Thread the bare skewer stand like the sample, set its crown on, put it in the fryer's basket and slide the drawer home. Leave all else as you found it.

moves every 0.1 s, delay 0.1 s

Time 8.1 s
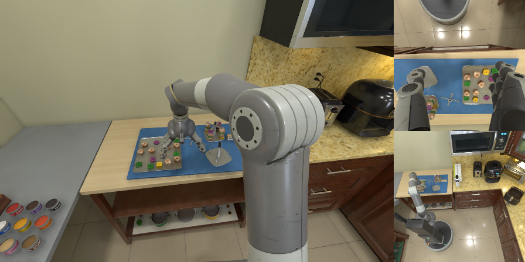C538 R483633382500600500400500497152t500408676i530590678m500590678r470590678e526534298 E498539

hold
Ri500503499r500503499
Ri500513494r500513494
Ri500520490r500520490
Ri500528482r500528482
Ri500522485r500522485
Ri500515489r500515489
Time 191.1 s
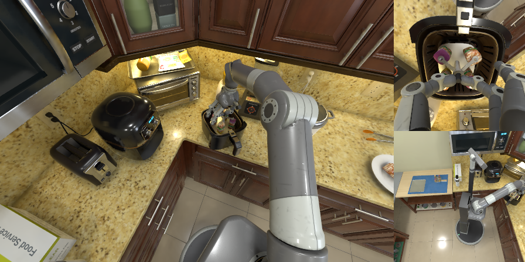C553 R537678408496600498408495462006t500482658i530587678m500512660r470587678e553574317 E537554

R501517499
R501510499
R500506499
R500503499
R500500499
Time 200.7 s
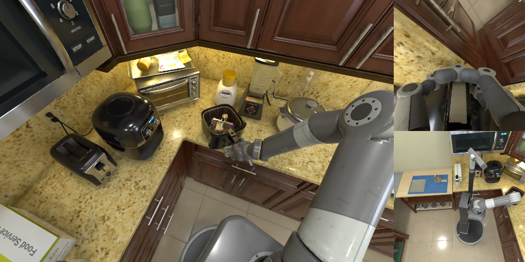C553 R552708367481586548407500462060t500457676i530474622m500540678r470524676e587559298 E537554

Rr500487495
Rr500488495
Rr500488494
Rr500488494
Rr500489493
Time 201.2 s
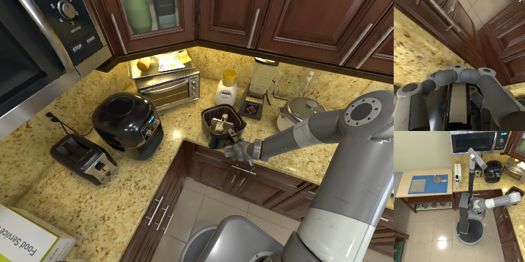C553 R552708367481586548407500462060t500457676i530475619m500540678r470505668e587559298 E537554

Rr500489493
Rr500489493
Rr500490492
Rr500490492
Rr500491492
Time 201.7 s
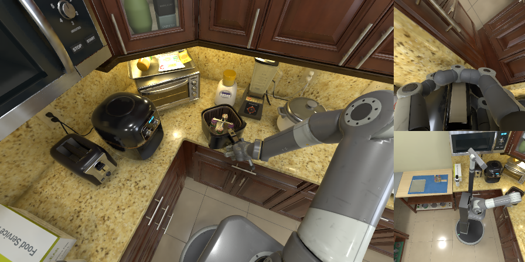C553 R552708367481586548407500462060t500457676i530475619m500540678r470488656e587559298 E537554

Rr500491491
Rr500491491
Rr500492491
Rr500494492
Rt500503499r500497494
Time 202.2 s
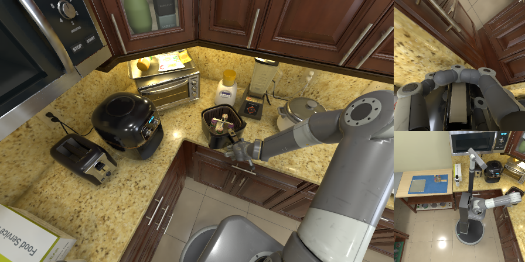C553 R552708367481586548407500462058t500458675i530475619m500540678r470476645e587559298 E537554

Rt500505498r500498495
Rt500503498r500499495
R500499500501500500500r500499495
R500499500502500501500t500501498r500499495
R500498500503499502500r500499495
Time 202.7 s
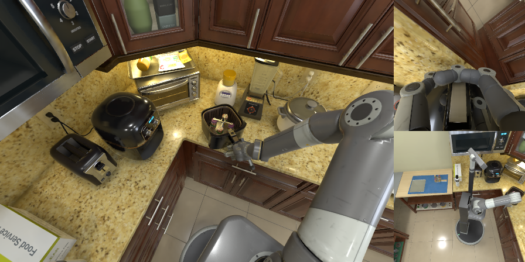C553 R552708367481585548407500462055t500462673i530475619m500540678r470474636e587559298 E537554

R501497500505499502500t500502498r500499495
R501497500507501503500t500502498r500500495
R501496500509502504500t500503498r500499495
R501496501511502504500t500503498r500499495
R501496501512503505500t500503498r500499495
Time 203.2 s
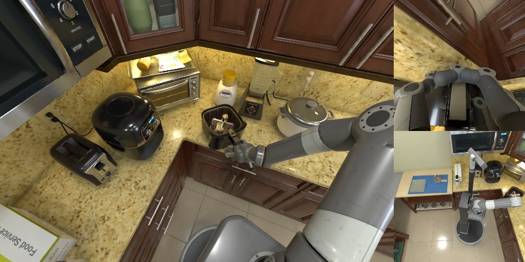C553 R552706368478578558407500464052t500465670i530475618m500540678r470474631e595562295 E537554

R501496502511503505500t500503498i500500502
R501495502510502504500t500503498i500500505r500498494
R500493502510501503500i500501506
R500490501509501503500i500503508
R500484501508501503500i500505510
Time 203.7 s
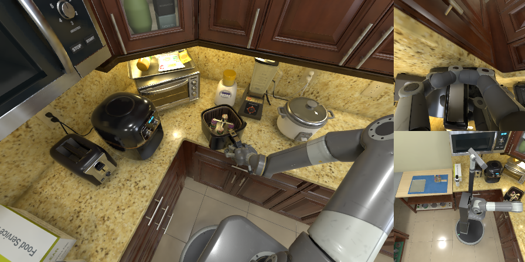C553 R553705369477568570405501469048t500469667i530473613m500540678r470475635e604570293 E537554

R500479501508501503500i500505510
R500476499508500503500
R500480498508500503500
R501488498i500500505
R501495498508500504500i500500505
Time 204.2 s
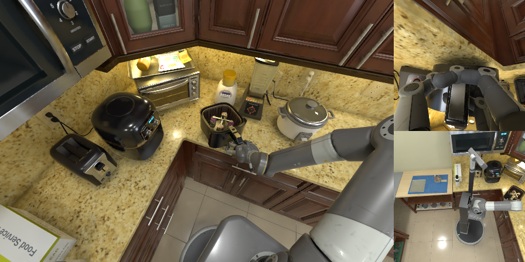C553 R553697369478566572404501470047t500469667i530475613m500540678r470479641e603564290 E537554

hold
Ri500501506
Ri500502508
R501496497508499503500i500504509
R501496495509498503500
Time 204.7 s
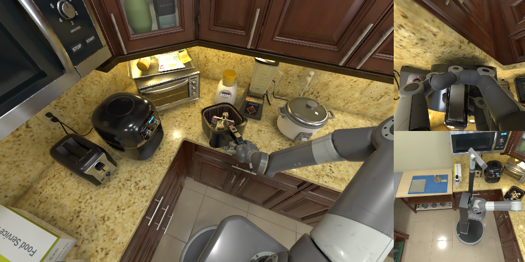C553 R553697369478566572404500470047t500469667i530474611m500540678r470478640e603564289 E537554

R501496492509497503500
R501496489509495503500
R501497486509493503500
R500497483509492503500
R498496481509490503500
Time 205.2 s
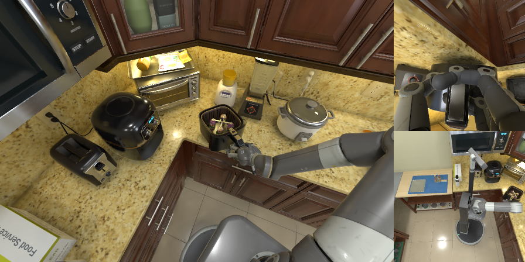C553 R553697364472565571407502463047t500469667i530476611m500540678r470479640e606564286 E537554

R495495479509488503500
R491495480509487504500
R489496482508487504500e532522478
R487497484507487505500
R485497484506487505500
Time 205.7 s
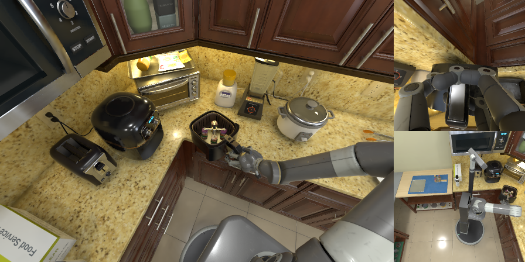C553 R548696355459564564418504443047t500469667i530476611m500540678r470479641e612564279 E537554

R482496486506487505500
R479496487505487506500
R478497488505488506500
R479497489505488506500
R480497491504488507500
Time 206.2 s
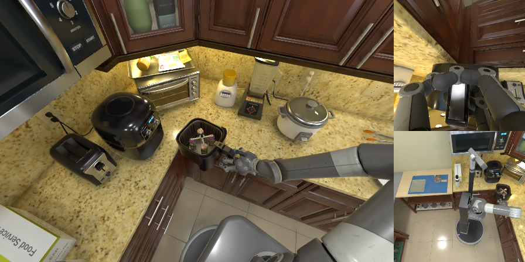C553 R537696348446566552434504425047t500469667i530476611m500540678r470480641e615566278 E537554

R482496494504489507500
R482497496505492507500
R481498497504494508500
R477497499505496510500
R475497501506497510500
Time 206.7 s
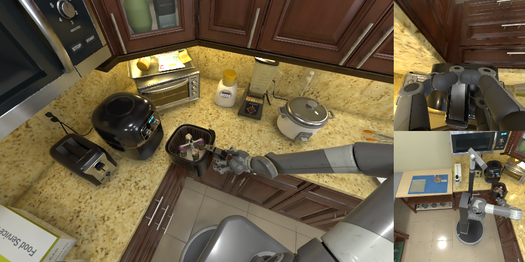C553 R527696347438566542447504415047t500469667i530476611m500540678r470480642e617570279 E537554

R474497503505498509500
R474498505503498508500
R476498505503498507500
R479498504
R485498502504499508500
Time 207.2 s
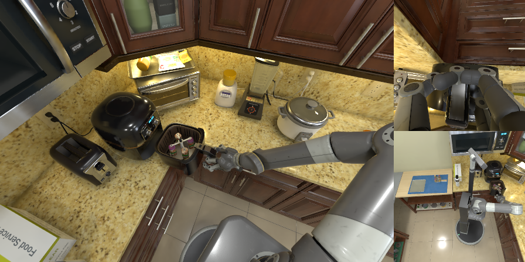C553 R514696350436565540451504413047t500469667i530476611m500540678r470480642e609571290 E537554

R491497501
R497497499
hold
hold
hold
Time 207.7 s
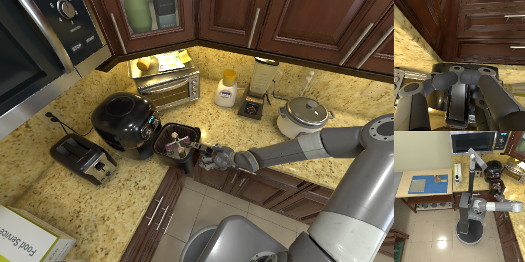C553 R511696352435565540451505413047t500469667i530476611m500540678r470480642e604571294 E537554

hold
R499497496
R498497495
R498497495
hold
hold
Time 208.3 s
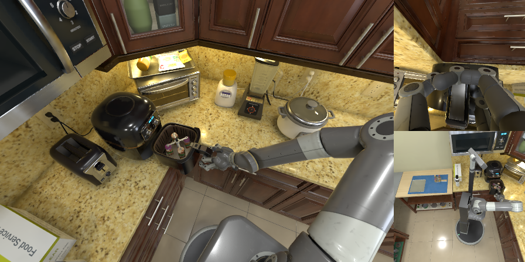C553 R510696351435565540451505413047t500469667i530476611m500540678r470480642e604570294 E537554

hold
hold
hold
hold
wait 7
R500497496503499509500
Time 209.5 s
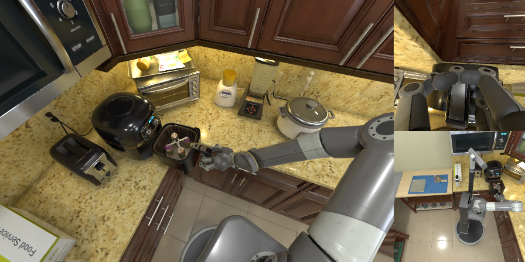C553 R510696351435565540451505413047t500469667i530476611m500540678r470480642e604570294 E537554

R499497496504499510500
R499497496505500511500
R499498495505500512500
R499498495505500514500
hold
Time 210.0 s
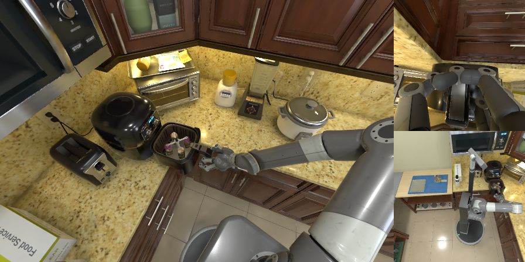C553 R510696351433562541452505413047t500469667i530476611m500540678r470480642e608574293 E537554

hold
hold
R498497497504500510500
hold
hold
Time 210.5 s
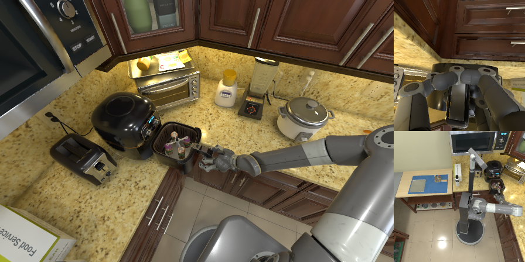C553 R510697350430558542451503413047t500469667i530476611m500540678r470480642e612579291 E537554

hold
R499497498503500509500
R499496498
R498496498503500508500
R496497499503500507500
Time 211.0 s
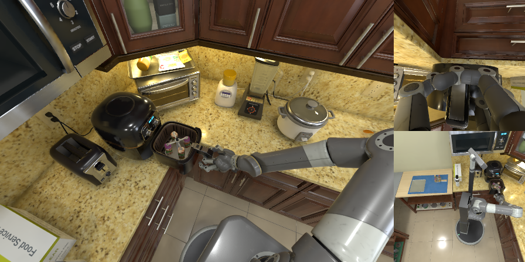C553 R510696351429557541451503413047t500469667i530476611m500540678r470480642e612579291 E537554

R494498500503500506500
R494497500503500506500
R496496499
R498496498503500507500
R499496497503500508500
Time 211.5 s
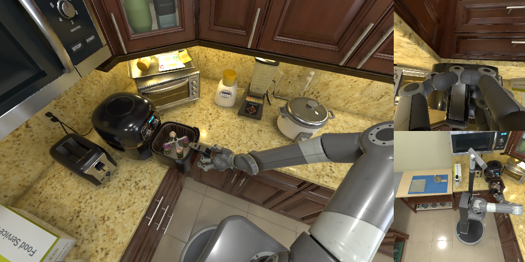C553 R508697351431559541451504413047t500469667i530476611m500540678r470480642e609577294 E537554

R499497497
R499497497504500509500
hold
hold
R497496498
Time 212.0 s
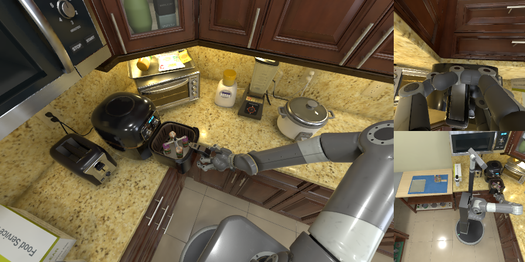C553 R507697351431559541451504413047t500469667i530476611m500540678r470480642e608577294 E537554

R494496500503501508500
R489496502
R486497502503500507500
R485497503
R483497504
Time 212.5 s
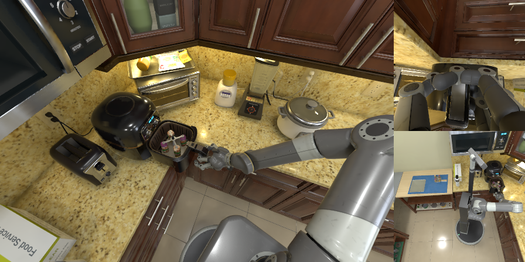C553 R502697353431560541451504413047t500469667i530476611m500540678r470480642e602575299 E537554

R479497506
R475498507
R472498508
R472498508
R473498509
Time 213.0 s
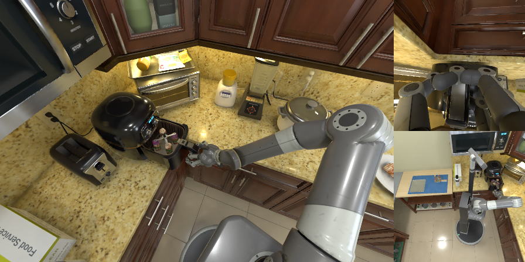C553 R491697358431560541451504413047t500469667i530476611m500540678r470480642e592576306 E537554

R473499509503500507500
R475500509502500505500
R477501507501500503500
R481501505500500499500
R484500505498500494500i500499504
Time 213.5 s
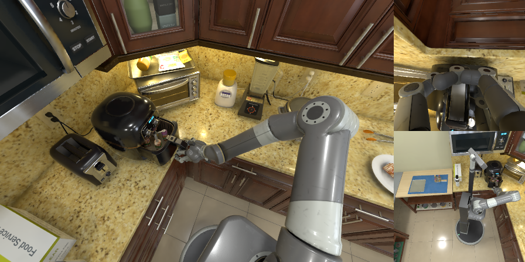C553 R476699364432562540451504413047t500469667i530476611m500540678r470479639e576576313 E537554

R482503506496500491500i500499504
R481503507495501489500i500499504
R483501506496501488500i500501506
R484501506496501489500i500502508
R483500506497501492500i500504509
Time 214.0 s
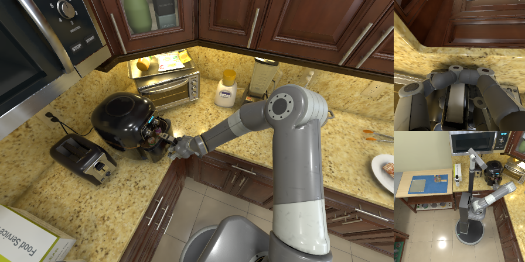C553 R466700368445576535453507412047t500469667i530474614m500540678r470474630e551566313 E537554

R482500507
R482501508
R484501507
R487501505
R491501504
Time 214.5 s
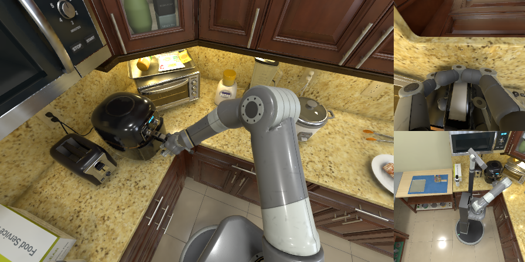C553 R456700372450580533453508412047t500469667i530476619m500540678r470474628e537565312 E537554

R493501503
R493501504
R492501504i500498500
R493501503i500496499r500499497
R494500503500500499500i500495499r500499497
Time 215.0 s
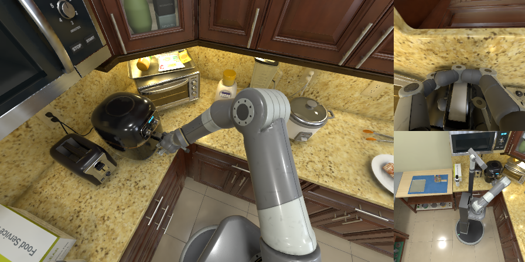C553 R451700373451580533453507412047t500469667i530476618m500540678r470473627e533567313 E537554

Ri500496500r500500497
Ri500498502r500500496
Ri500501506
Rt500491501i500504509m500512500r500502507
Rt500481504m500514501r500505509
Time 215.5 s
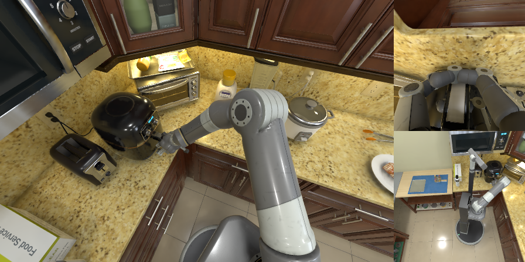C553 R451701374451580534452507413050t500468667i530471616m500542678r470472626e532567313 E537554

Rt500481503i500505509m500514500r500506509
R494503503496499491500i500505508m500513500r500506509
Rt500493501r500507509
R493502502499500496500i500505507r500507509
Rt500499500m500502500r500507509
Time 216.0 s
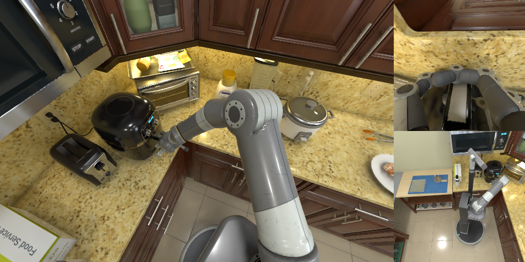C553 R451701374456584531453508412086t500450671i530473617m500560678r470480639e528566312 E537554

Ri500505508r500508509
Ri500505509r500508508
Rr500509508
Rr500509508
Rr500509507
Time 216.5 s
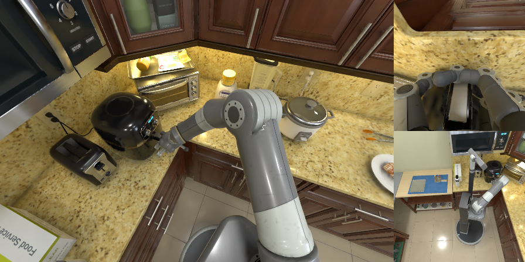C553 R451701374456584531453508412087t500450671i530474617m500560678r470492651e527566311 E537554

Rr500510507
Rr500510507
Rr500510506
Rt500497501r500511506
Rt500490503r500511506
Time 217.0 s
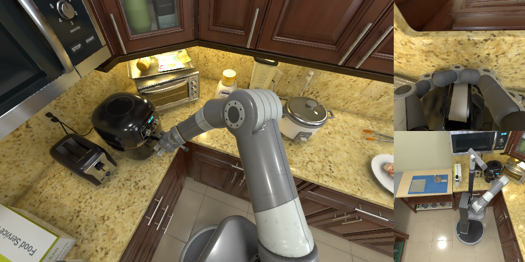C553 R451701374456584531453508412089t500448672i530474617m500560678r470506662e527566311 E537554

Rt500493503r500511505
Rt500494503r500512505
Rt500496502r500512504
R495501500r500512504
R497501499r500512504
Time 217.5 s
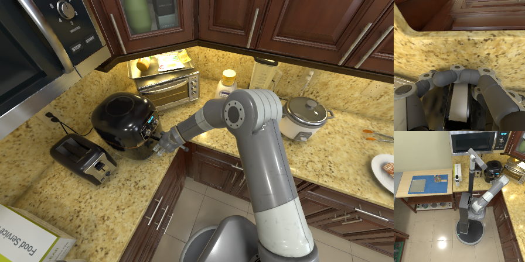C553 R451701374456584531453508412098t500439676i530474618m500560678r470523669e527566311 E537554

R499501497t500499500i500504509r500513503
R501501496r500513503
R504501495i500503506r500513502
R509499494i500502503r500513502
R518495492i500500497r500511501
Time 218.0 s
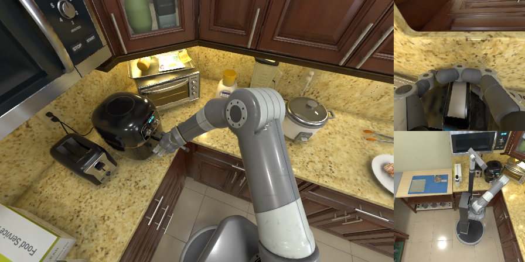C553 R452700372456584531454509412099t500438676i530477625m500560678r470542674e529564310 E537554

R528490489i500498494r500510501
R537482485r500509501
R542475484i500498497r500508501
R541468485r500507501
R538464487r500507501
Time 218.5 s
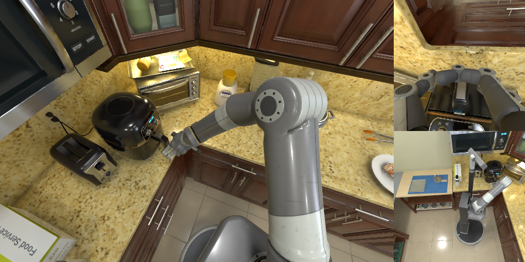C553 R469690365457585532453509412099t500438676i530475619m500560678r470556676e541554305 E537554

R534465489r500506501
R528470491r500506501
R520479494r500505501
R512488497r500505501
R505495499r500505501
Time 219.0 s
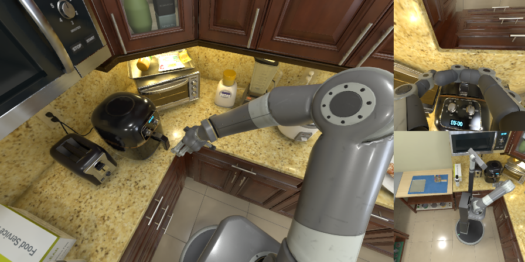C553 R484674360457585531453509412099t500438676i530475619m500560678r470565677e560543293 E537554

Rr500505500
hold
Rr500502500
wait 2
R501500501
R502500502
hold
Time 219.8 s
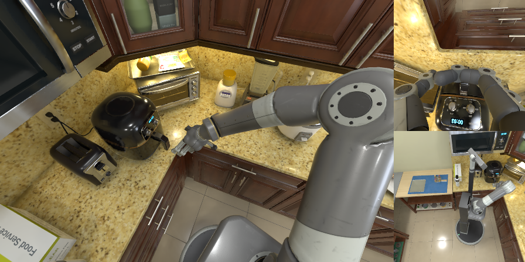C553 R485674360457585531453508412099t500438676i530475619m500560678r470571678e562542292 E537554

hold
hold
Rt500498500i500501505m500501500r500501500
Rt500495502i500509529m500508502r500505501
Rt500481502i500549558m500519501r500507501
Rt500474501i500590558m500521501r500516501
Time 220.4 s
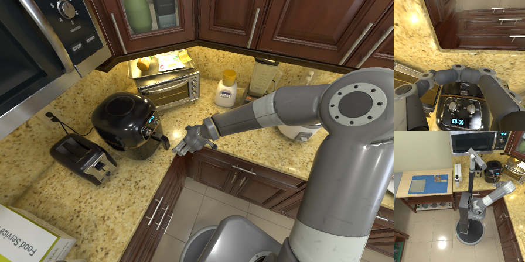C553 R485674361457585531453508412107t500435677i530478635m500565679r470574678e562543292 E537554

Rt500479500i500605532m500521499r500510501
Rt500485498i500577504r500506500
Rt500494499m500507499r500505499
Rt500495498i500514495
Rt500496499
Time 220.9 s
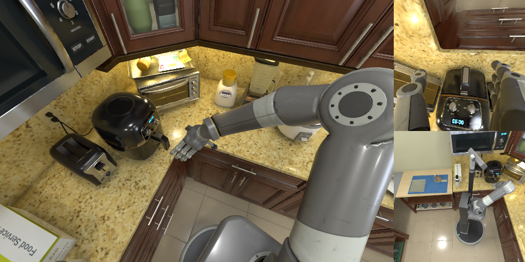C553 R485674361457585531453508412152t500409677i530587679m500590679r470588679e562543292 E537554

Rt500497499
Rt500499500
Rt500501500
hold
hold
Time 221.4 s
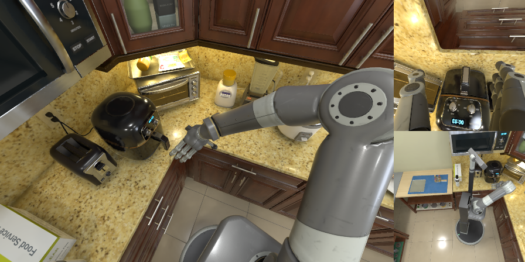C553 R485674361457585531453508412152t500407676i530590678m500590678r470591678e562543292 E537554

hold
hold
hold
hold
hold
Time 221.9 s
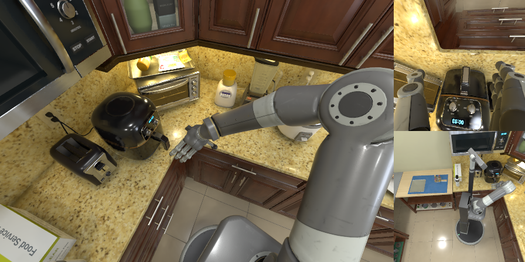C553 R485674361457585531453508412152t500407676i530590678m500590678r470591678e562543292 E537554

done
